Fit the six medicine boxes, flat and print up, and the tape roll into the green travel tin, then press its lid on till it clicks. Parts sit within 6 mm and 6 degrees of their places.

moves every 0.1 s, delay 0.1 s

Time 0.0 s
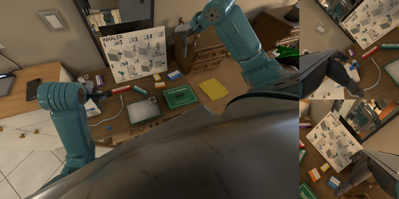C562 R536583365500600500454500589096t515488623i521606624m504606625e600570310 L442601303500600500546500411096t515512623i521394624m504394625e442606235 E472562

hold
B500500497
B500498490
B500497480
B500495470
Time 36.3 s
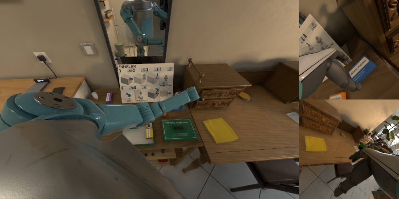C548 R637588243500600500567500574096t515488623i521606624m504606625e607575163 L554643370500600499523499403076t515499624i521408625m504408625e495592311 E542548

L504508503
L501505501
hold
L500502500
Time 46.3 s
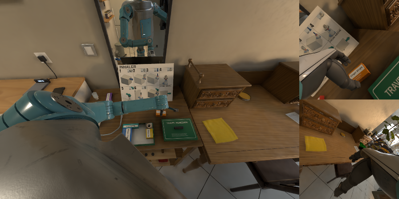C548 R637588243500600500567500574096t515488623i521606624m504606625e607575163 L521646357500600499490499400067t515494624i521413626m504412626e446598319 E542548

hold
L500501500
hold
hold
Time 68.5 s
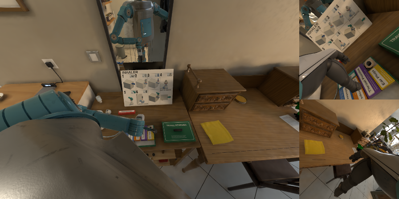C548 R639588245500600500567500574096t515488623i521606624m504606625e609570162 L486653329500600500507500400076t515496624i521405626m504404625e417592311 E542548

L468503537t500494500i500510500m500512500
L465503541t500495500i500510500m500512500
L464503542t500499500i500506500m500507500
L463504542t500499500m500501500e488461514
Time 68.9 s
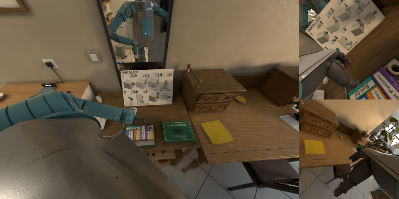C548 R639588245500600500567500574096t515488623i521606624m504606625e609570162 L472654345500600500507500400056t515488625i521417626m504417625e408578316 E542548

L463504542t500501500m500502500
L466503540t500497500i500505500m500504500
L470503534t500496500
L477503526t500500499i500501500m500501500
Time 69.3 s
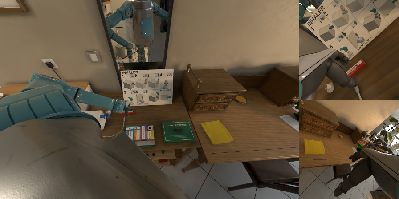C548 R639588245500600500567500574096t515488623i521606624m504606625e609570162 L458656362500600500507500400051t515487625i521421626m504421626e404564321 E542548

L486507515t500494499i500504499m500503499
L494509507t500499500i500501500m500501500
L498507502t500496500i500503500m500502500
L500503500t500501500i500499500m500499500
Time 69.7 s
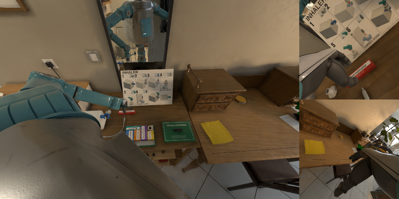C548 R639588245500600500567500574096t515488623i521606624m504606625e609570162 L453659368500600500507500400045t515483624i521424625m504423625e404562321 E542548

Li500499500
L500501500
hold
hold
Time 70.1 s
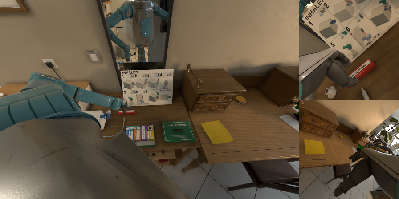C548 R639588245500600500567500574096t515488623i521606624m504606625e609570162 L452659368500600500507500400046t515484624i521423625m504422625e404563321 E542548

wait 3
L502507500t500495500i500505500m500505500
L503515501500501500500
L503518500i500505500
L501515500t500496500i500505500m500505500
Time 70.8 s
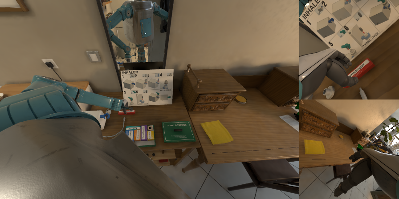C548 R639588245500600500567500574096t515488623i521606624m504606625e609570162 L453662368500600500507500400039t515481624i521427625m504426625e405566320 E542548

L500511500i500505500
L500507500t500497500i500505500m500505500
L500503500t500497500i500505500m500505500
Lt500497500i500505500
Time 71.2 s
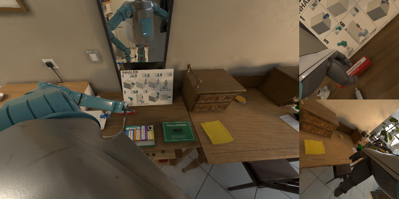C548 R639588245500600500567500574096t515488623i521606624m504606625e609570162 L454667368500600500506500400030t515477624i521432625m504431625e406571319 E542548

Lt500496500i500505500m500505500
L500499500t500501500i500500499m500505500
L500495500t500499500i500502499m500499500
L500488500t500492498i500505498m500500499
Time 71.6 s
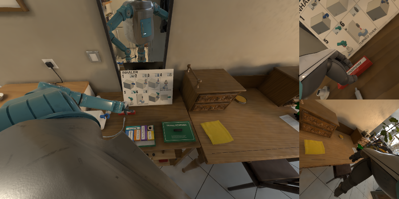C548 R639588245500600500567500574096t515488623i521606624m504606625e609570162 L453667368500600500506500400026t515477625i521435626m504436626e406571319 E542548

L500479499t501485497i500509498m500502499
L502472497t501483496i499511497m500505498
L509473486
L517478472i499511497m500506498
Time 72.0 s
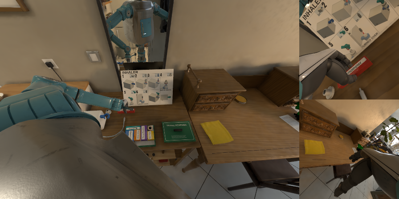C548 R639588245500600500567500574096t515488623i521606624m504606625e609570162 L454659368500600500506500400024t515475624i521436625m504435625e404564321 E542548

L524488461m500505498
L528495455
L530500452e505529491
L531500451
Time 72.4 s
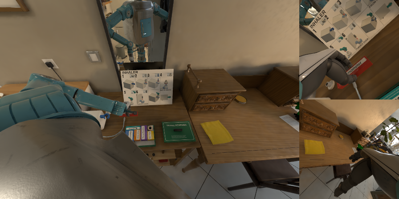C548 R639588245500600500567500574096t515488623i521606624m504606625e609570162 L461653356500600500506500400024t515475624i521436625m504436625e404565320 E542548

L531500452
L530500451
L530500452
L530501453
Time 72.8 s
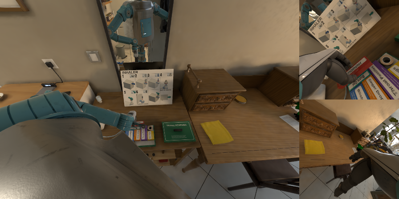C548 R639588245500600500567500574096t515488623i521606624m504606625e609570162 L474653335500600500506500400024t515475624i521436625m504436625e408581313 E542548

L528501455e524537478
L526501459
L521503467
L515507476
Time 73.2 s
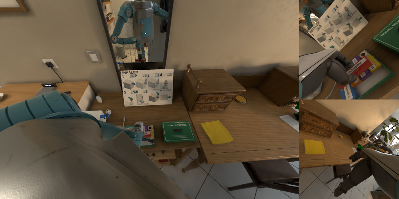C548 R639588245500600500567500574096t515488623i521606624m504606625e609570162 L487654314500600500506500400024t515475624i521436625m504436625e418597304 E542548

L508510487
L503512495
L500509499
L500505500
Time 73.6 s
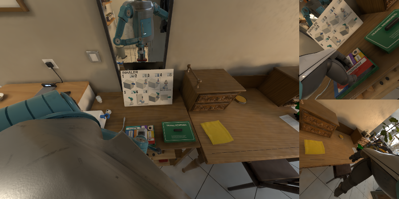C548 R639588245500600500567500574096t515488623i521606624m504606625e609570162 L491657307500600500506500400024t515475624i521436625m504436625e422603299 E542548

hold
hold
hold
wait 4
L499504502500499500500
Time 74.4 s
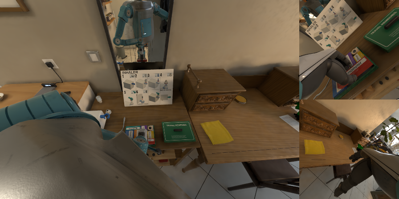C548 R639588245500600500567500574096t515488623i521606624m504606625e609570162 L491659307500600500506500400024t515475624i521436625m504436625e422603298 E542548

L499508503
L500509502
L500508500
L499505500
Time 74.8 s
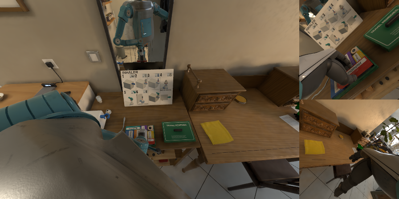C548 R639588245500600500567500574096t515488623i521606624m504606625e609570162 L491662308500600500507500400024t515475624i521436625m504436625e422603298 E542548

L499503501
L499503502
L499504501t502484496i500511497m501504499
L500504500
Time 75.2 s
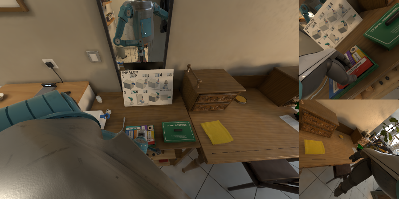C548 R639588245500600500567500574096t515488623i521606624m504606625e609570162 L491663308500600500507500400024t515475624i521436625m504436625e422603298 E542548

hold
hold
Lt501488497i499509497m500503499
Lt500496499i500503499m500501499
Lt500501500i500499500m500499500
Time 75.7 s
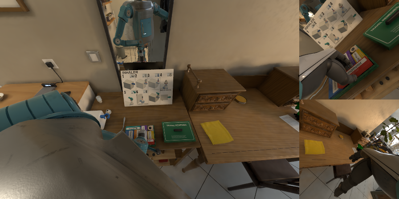C548 R639588245500600500567500574096t515488623i521606624m504606625e609570162 L491664308500600500507500400024t515475624i521437625m505435625e422603298 E542548

L500501500t500501500i500498500
Lt500501500i500498500m500498500
Lt500502500i500497500m500497500
Lt500504500i500492500m500494500
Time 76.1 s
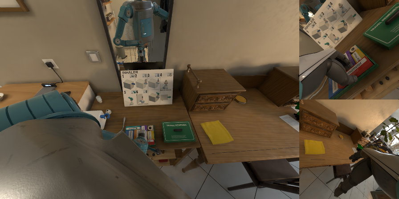C548 R639588245500600500567500574096t515488623i521606624m504606625e609570162 L491664308500600500507500400028t515478624i521436625m505434625e422603298 E542548

Li500490500
Lt500501500i500490500m500495500
Lt500498500i500493501
Li500495501m499497501
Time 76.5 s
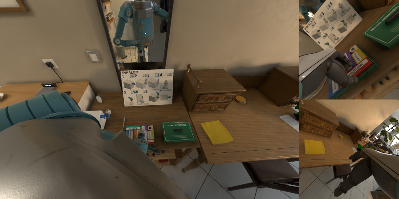C548 R639588245500600500567500574096t515488623i521606624m504606625e609570162 L491664308500600500507500400037t515481624i521428625m505429625e422603298 E542548

L500499500i500497501
L500498500m499500500
L500494500i500501500m500501500
L500491500i500504500e499498505
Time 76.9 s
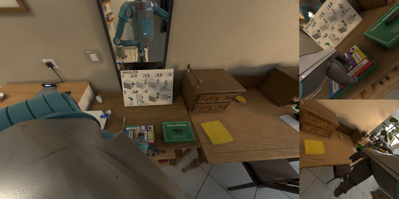C548 R639588245500600500567500574096t515488623i521606624m504606625e609570162 L491664308500600500507500400039t515479624i521423626m504426626e422603298 E542548

L500490500
L500490500
L500493500
L500496500
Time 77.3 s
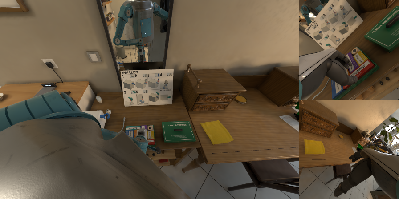C548 R639588245500600500567500574096t515488623i521606624m504606625e609570162 L491660308500600500507500400036t515479624i521427626m504427625e422602299 E542548

hold
hold
hold
L500492500t500499500i500502500m500501500
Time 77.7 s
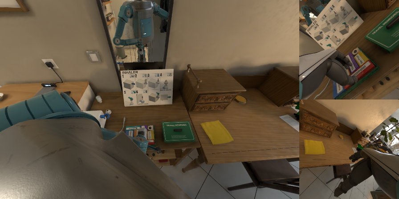C548 R639588245500600500567500574096t515488623i521606624m504606625e609570162 L491658308500600500507500400036t515479624i521427626m504427625e422602299 E542548

L502485501t501495499i500505499m500502499
L512484505499500499500t500498500i500503500m500503500
L525486509t500497500i500503500m500502500
L539491513500500500500t500492499i500505499m500503500e537514506
